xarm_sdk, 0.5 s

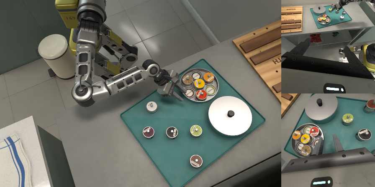R 459 -458 121, 64 -26 -73, -38 -92 0, 32. L 377 163 347, 18 -80 -58, -98 -12 -13, 110. Camera 374 -933 1142, -9 43 -90, 100 2 -9
right.set_servo_cartesian([459.2, -458.3, 120.6, -179.8, -43.4, -22.5])
right.set_gripper_position(251)
left.set_servo_cartesian([377.1, 163.2, 347.2, -167.2, -53.6, -93.2])
left.set_gripper_position(850)

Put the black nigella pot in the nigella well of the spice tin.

right.set_servo_cartesian([422.7, -571.6, 118.1, -179.8, -44.7, -36.4])
left.set_servo_cartesian([377.2, 163.2, 347.2, -167.2, -53.5, -93.1])
